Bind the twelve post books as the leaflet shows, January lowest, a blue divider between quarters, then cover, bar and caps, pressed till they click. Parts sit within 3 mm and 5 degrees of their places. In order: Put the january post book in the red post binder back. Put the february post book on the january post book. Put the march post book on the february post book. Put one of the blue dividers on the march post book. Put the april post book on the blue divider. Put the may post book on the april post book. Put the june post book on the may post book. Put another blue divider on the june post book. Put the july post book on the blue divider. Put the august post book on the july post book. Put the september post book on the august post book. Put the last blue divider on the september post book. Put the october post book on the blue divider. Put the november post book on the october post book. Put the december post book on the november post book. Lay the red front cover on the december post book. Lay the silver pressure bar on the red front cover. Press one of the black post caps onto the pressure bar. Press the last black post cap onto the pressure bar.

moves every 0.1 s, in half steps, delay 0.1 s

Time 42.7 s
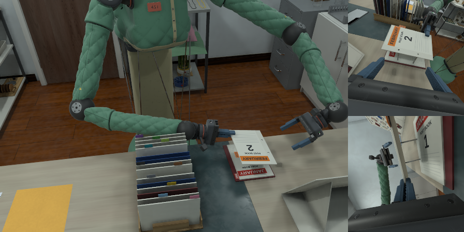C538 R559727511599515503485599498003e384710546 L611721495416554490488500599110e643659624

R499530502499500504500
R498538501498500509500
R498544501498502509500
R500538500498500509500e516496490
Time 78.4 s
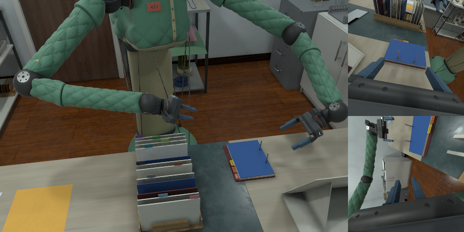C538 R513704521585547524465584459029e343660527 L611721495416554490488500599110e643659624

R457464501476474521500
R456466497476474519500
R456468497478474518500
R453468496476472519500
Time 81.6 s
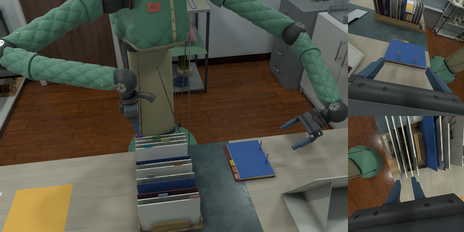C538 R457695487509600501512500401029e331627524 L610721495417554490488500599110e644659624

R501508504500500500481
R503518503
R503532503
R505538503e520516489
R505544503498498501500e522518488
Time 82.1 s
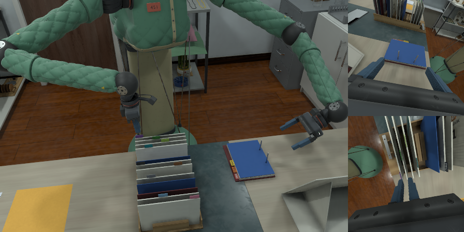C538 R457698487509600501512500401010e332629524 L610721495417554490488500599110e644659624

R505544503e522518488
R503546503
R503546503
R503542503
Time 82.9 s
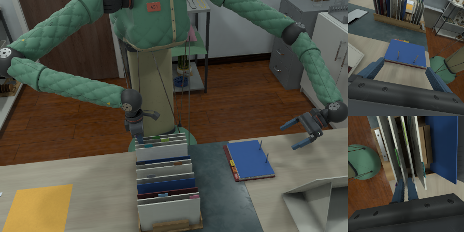C538 R459716488509600501513500401010e335635523 L610721495417554490488500599110e643659624

hold
hold
R499496502
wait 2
R501498502500500500490
hold
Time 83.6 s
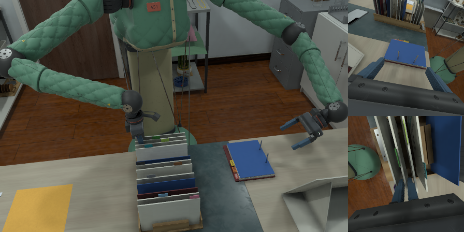C538 R459717488509600501513500401010e335636523 L610721495417554490488500599110e643659624

hold
R499496502
R499490502
R499480502
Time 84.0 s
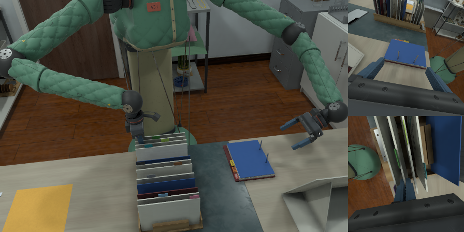C538 R459717488509600501513500401003e335636523 L610721495417554490488500599110e643659624

R501458502
R501434502
R501408502e502470491
R501394502e505462488
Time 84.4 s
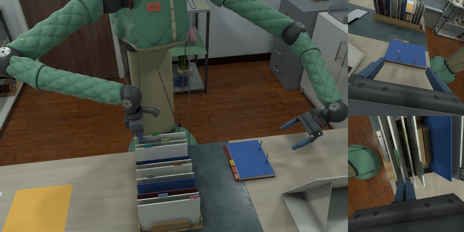C538 R459710488509600501513500401003e334633523 L610721495417554490488500599110e643659624

R502382501
R501384502
R503392503502502499500
R510404508
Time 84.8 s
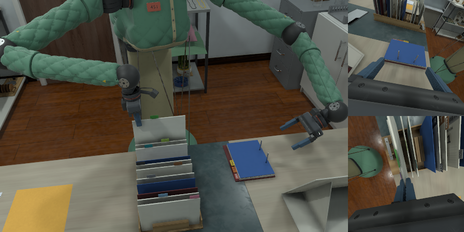C538 R459688488509600501513499401003e333625523 L610721495416554490488500599110e643659624

R529416515505506497500
R552428526511510493500e543488466
R575442534515516488500e552498462
R589460539521520484500e560510459
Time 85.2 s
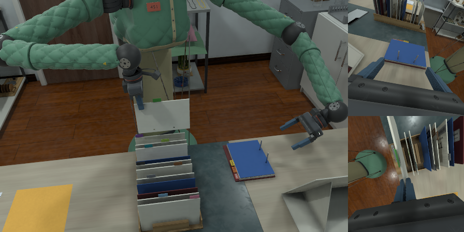C538 R465670490511599504509503400003e336621520 L610721495417554490488500599110e643659624

R591480538522524482500e557520464
R583494534524524479500
R577504532524526479500
R568512530524526479500
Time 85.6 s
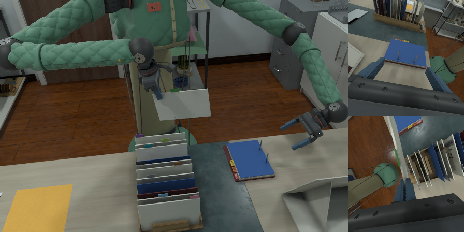C538 R483665497524596516495518402003e346623513 L611721495416554490488500599110e643659624

R562516525524526479500
R562520523525526479500
R559522520524524479500
R555526519524524479500
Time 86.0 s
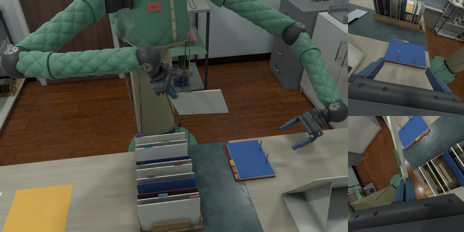C538 R497668503541588526481536409003e350630512 L610721495417554490488500599110e644659624

R552526515524526479500e517542502
R550528516524526481500
R547528514524526481500
R545530513524526479500
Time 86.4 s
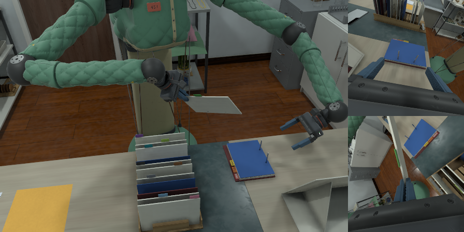C538 R508674506557576532471554421003e353638512 L611721495416554490488500599110e644659624

R544532511524526479500
R544534511522526480500
R544534511522526480500
R542534510524524479500
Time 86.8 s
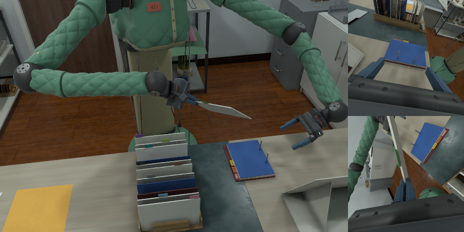C538 R518681508572562532467571438003e354649515 L611721495416554490488500599110e644659624

R541536508524524479500
R541540508522526482500e521558515
R541542508522526482500e525558516
R541544506524526479500e526564520
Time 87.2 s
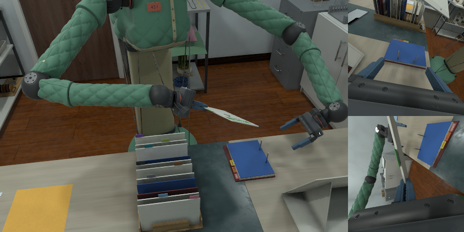C538 R528689509585546527468584457003e357660518 L611721495416554490488500599110e644659624

R543548505524526479500e531572525
R545552507522526482500
R549560506522526482500
R553570505524526479500
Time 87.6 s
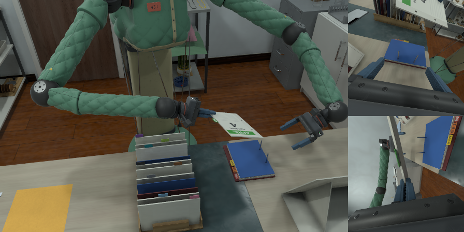C538 R537699510594531517473594477003e361672523 L611721495416554490488500599110e644659624

R553576507520522482500
R552576507515518488500
R545566505510512491500
R535552505505508495500
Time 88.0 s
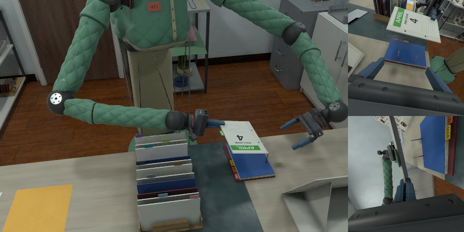C538 R548714511598518506482598495003e371691532 L611721495416554490488500599110e643659624

R524536504e539548529
R515520502e529528515
R505508503e520518511
R501500502e515512509
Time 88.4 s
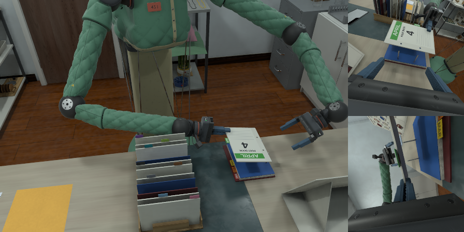C538 R554723511599515503485599498003e377700538 L611721495416554490488500599110e643659624

Re512512507
hold
R499496502499500498500
hold
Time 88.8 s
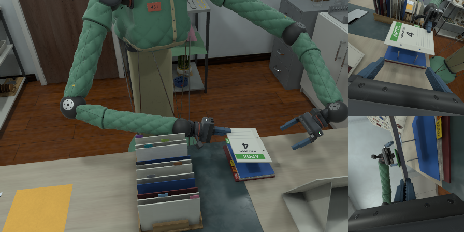C538 R554724511599516503484599498003e377700538 L611721495416554490488500599110e643659624

hold
R498494501
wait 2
R496494499
hold
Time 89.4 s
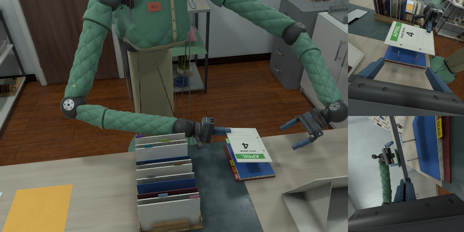C538 R554724511599515503485599498003e378701539 L611721495416554490488500599110e643659624

hold
hold
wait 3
R507496502
R517498502
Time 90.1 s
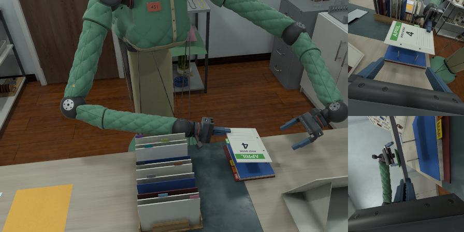C538 R554724511599515503485599498003e377701539 L611721495416554490488500599110e643659624

R525500502
R523504502
R515508502e528516505
R505514503
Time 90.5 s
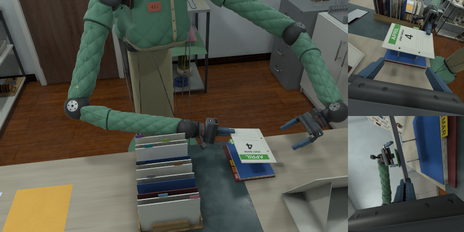C538 R559725511599515503485599498003e382702539 L611721495416554490488500599110e643659624

R499514502
R499516502498500501500
R499524502
R499536502499500502500
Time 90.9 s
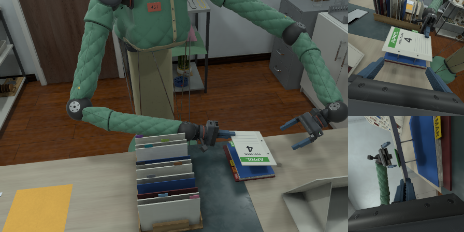C538 R560729511599515503485599498003e383705541 L611721495416554490488500599110e644659624

R499542502
R498538501499500504500
R499528502
R498514501
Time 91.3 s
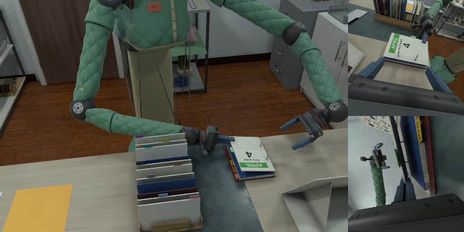C538 R560738511598518503482598498003e385709545 L611721495416554490488500599110e644659624

hold
R498498501
R498496501
hold
R498496501500500500524
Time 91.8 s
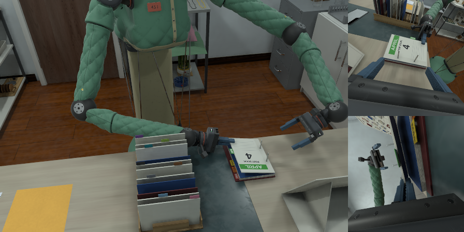C538 R560739511598518503482598498003e386710546 L611721495416554490488500599110e644659624

hold
R498496501
hold
R496496501
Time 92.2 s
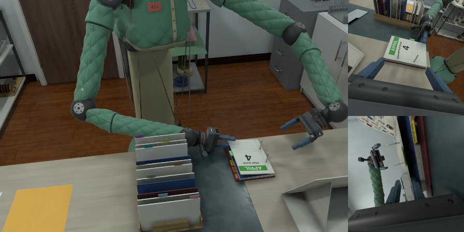C538 R560739511598518503482598498027e386710546 L611721495416554490488500599110e644659624

R486496502
R473496501
R457496501e476500512
R451496501e469500514
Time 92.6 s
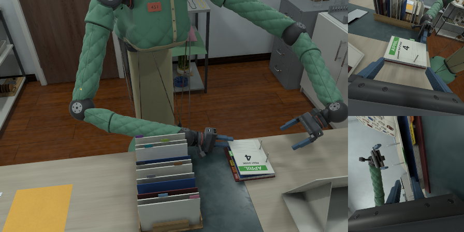C538 R557739511598518503482598498027e384710547 L611721495416554490488500599110e643659624

R459492501
R478486504
R507468511
R531450515
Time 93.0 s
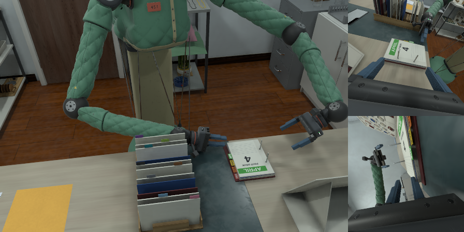C538 R550737512598518503482598498027e377708548 L611721496416554490488500599110e644659624

R546426519e533448427
R551408522e539446428
R547398521498498501500e540460446
R541390520e538484471
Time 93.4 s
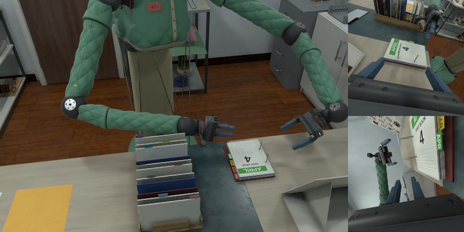C538 R560723515598518503482598497027e380698535 L611721495416554490488500599110e643659624

R522390515495494505500e527486478
R503388510490488509500e514462459
R478392495483482513500e495420433
R458408488479478516500e479400427
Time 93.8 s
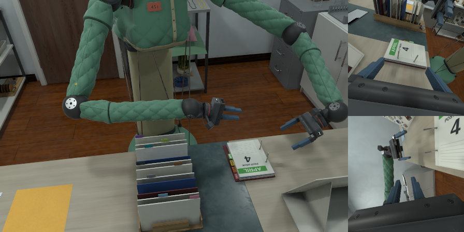C538 R563701517597523508478597491027e385694529 L611721496416554490488500599110e643659624

R444430484477476516500
R435444480476474519500
R431460481476472519500
R430468479476472519500
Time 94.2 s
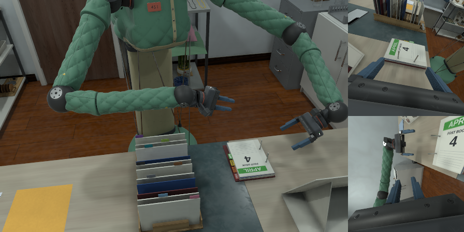C538 R552687513591537518469591471027e377675517 L611721495416554490488500599110e644659624

R433478480478472518500
R432482479476472519500
R432488479476474521500
R434492478476474521500e485452483
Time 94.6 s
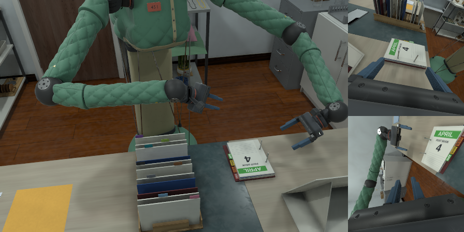C538 R539683508581552527466580450027e370663514 L611721495416554490488500599110e644659624

R434494478476474519500e488454485
R434494478476472519500e488458487
R435498480476474519500
R436498478476474519500
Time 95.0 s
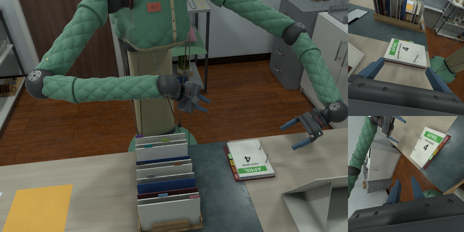C538 R525683504567567531467565432027e365653511 L611721495416554490488500599110e644659624

R434500478476474521500
R434500476476474521500
R434500476476474519500
R434502476476474519500e494466493
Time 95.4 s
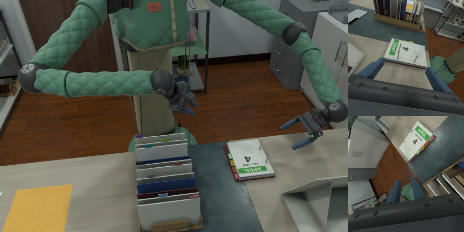C538 R512683499552580529473548416027e361646511 L611721495416554490488500599110e644659624

R431504475475474521500
R431504475476474521500
R426506472476474519500
R424506470476474519500
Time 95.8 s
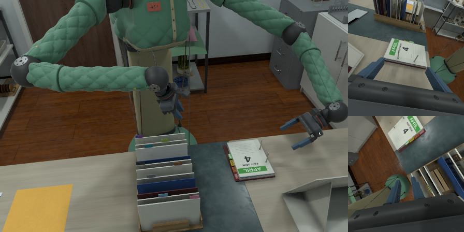C538 R498684493535591523485530406027e357638510 L611721495416554490488500599110e644659624

R420508469476474519500
R415510467476474521500e477474506
R405514461476474521500e466476513
R398516459476476519500e461476518
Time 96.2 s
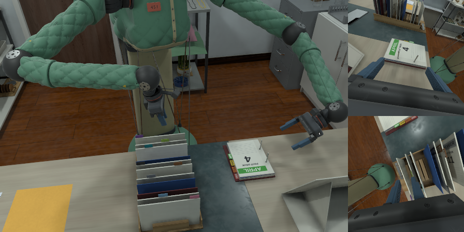C538 R482687486519597512500512401027e350633513 L610721495416554490488500599110e644659624

R403520461481482513500
R417520466488488509500
R436520476493492506500
R454518483
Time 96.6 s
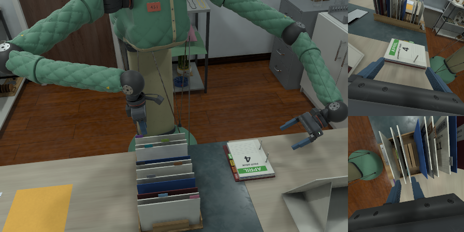C538 R463692478510600502512501401027e339629519 L610721496417554490488500599110e644659624

R475512492
R486508495
R496502499
hold
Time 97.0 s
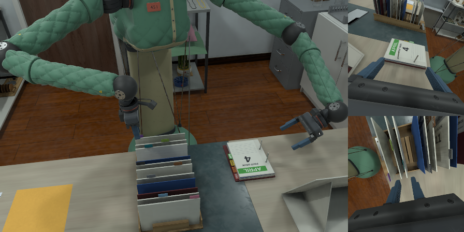C538 R458694476509600501513500401027e335629522 L610721495417554490488500599110e643659624

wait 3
R501498504
hold
R501498504
hold
hold
R501498502
R501502502500500500485
R502510501
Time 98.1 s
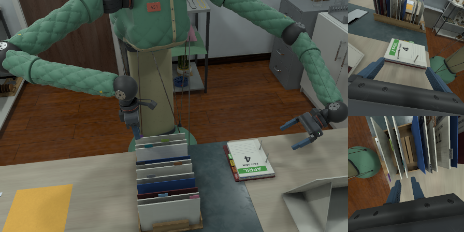C538 R458695476509600501513500401027e335629522 L610721495417554490488500599110e643659624

R503522503
R503534503
R503542503499500502500
R505544503
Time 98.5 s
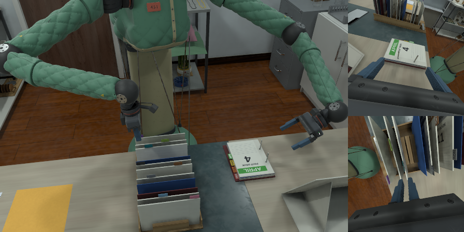C538 R459699476509600501513500401012e336631521 L610721495417554490488500599110e643659624

R505544503
R505546503e520520491
R503544503e518518491
R503540503e518518491
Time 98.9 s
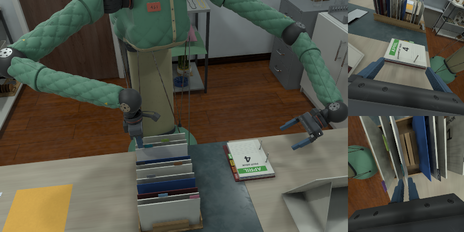C538 R460709476508600501513500401012e338635521 L610721495417554490488500599110e643659624

R503532503
R501520502
R500508500
hold
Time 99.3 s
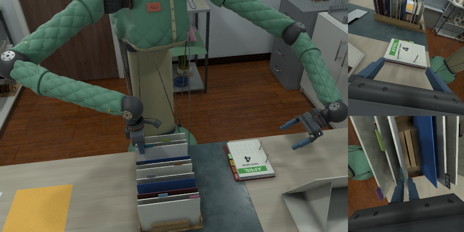C538 R460717477508600501513500401012e339637520 L610721495417554490488500599110e644659624

R501498502
hold
hold
R501496502500500500488
hold
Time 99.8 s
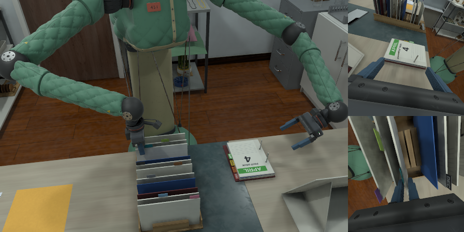C538 R461717477508600501513500401012e340637520 L610721495417554490488500599110e644659624

hold
hold
R499492502
R499482502
R499460502
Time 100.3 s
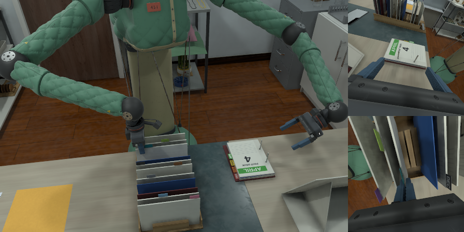C538 R461717477508600501513500401003e340637520 L610721495417554490488500599110e644659624

R501434502
R501412502
R501396504
R501386502e503462489
